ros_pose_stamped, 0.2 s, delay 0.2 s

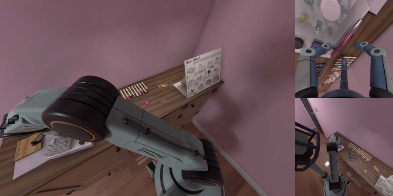R 465 439 99, 37 -10 -92, 92 -8 38, 58, tips 0 -40 147, 34 18 147, -28 18 146. Base. Head -31 52. Camera 36 171 645, 53 -32 -78, -52 -85 0
pose: {position: {x: 0.4654, y: 0.4394, z: 0.0990}, orientation: {x: 0.726, y: 0.659, z: 0.104, w: 0.164}}
gripper: {position: 0.0583}
thumb: {thumb_x: 0.0000, thumb_y: -0.0396, thumb_z: 0.1468}
index: {index_x: 0.0336, index_y: 0.0184, index_z: 0.1465}
middle: {middle_x: -0.0284, middle_y: 0.0177, middle_z: 0.1463}
base: {forward: 0.0000, left: 0.0000, turn_left: 0.000}
head: {pan: -0.548, tilt: 0.899}

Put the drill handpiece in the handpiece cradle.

pose: {position: {x: 0.4312, y: 0.4502, z: 0.1740}, orientation: {x: 0.735, y: 0.667, z: 0.066, w: 0.102}}
gripper: {position: 0.0576}
thumb: {thumb_x: 0.0000, thumb_y: -0.0368, thumb_z: 0.1465}
index: {index_x: 0.0319, index_y: 0.0181, index_z: 0.1465}
middle: {middle_x: -0.0317, middle_y: 0.0190, middle_z: 0.1461}
